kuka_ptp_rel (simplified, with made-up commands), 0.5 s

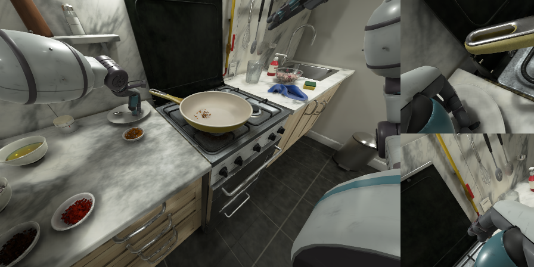R joints 32 75 61 115 78 -90 85, 556 -601 373, 64 51 -57, 58 -81 -6, 119, tips 21 -14 152, 30 130 154, 6 130 155. L joints 144 8 -116 75 84 -47 48, 905 -157 7, 1 5 -100, -90 43 1, 0, tips 24 -46 133, 28 -67 135, 9 -55 83. Torso joints 283. Camera 245 -52 362, 61 -47 -64, -61 -79 0

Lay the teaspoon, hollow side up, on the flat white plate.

L: PTP_REL {A1 -0.16, A2 0.02, A3 0.17, A4 -0.04, A5 -0.17, A6 -0.10, A7 -0.01}
L: GRIP(0.4)
